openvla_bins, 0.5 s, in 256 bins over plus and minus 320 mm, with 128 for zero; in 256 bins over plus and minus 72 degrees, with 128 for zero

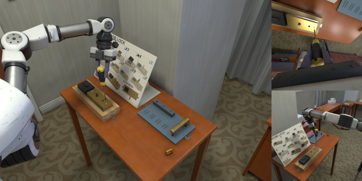R -158 -76 1027, -12 94 32, 94 21 -28, 33. Base. Camera 865, -4 -76 -65

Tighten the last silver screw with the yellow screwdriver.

128 135 134 128 128 128 0 128 128 128
